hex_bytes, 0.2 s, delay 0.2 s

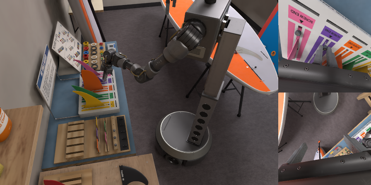R 201 597 1317, 0 100 0, -46 0 -89, 110. L -277 1046 1133, -30 94 -15, 44 -1 -90, 12. Base. Camera 1105, -1 73 68, 100 1 0

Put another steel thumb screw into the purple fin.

8008008008008008000008127FD82B800800800FFD800800800
